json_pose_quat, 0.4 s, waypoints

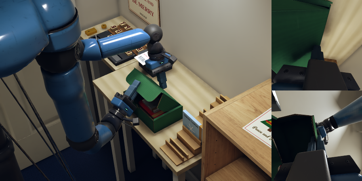R 484 3 156, 88 14 46, -47 7 88, 7. L 588 -29 112, -3 -25 -97, 99 -14 0, 0. Base. Camera -326 -1095 1284, 45 62 -65, 77 -64 -7
{"right": {"position": [0.484, 0.003, 0.156], "rotation": [0.597, 0.310, 0.419, 0.609], "gripper": 0.007}, "left": {"position": [0.588, -0.029, 0.112], "rotation": [0.082, 0.748, 0.652, -0.094], "gripper": 0.000}, "base": [0.000, 0.000, 0.000]}

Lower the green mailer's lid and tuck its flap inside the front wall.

{"right": {"position": [0.485, 0.004, 0.155], "rotation": [0.601, 0.306, 0.415, 0.611], "gripper": 0.032}, "left": {"position": [0.588, -0.028, 0.111], "rotation": [0.080, 0.748, 0.652, -0.095]}}
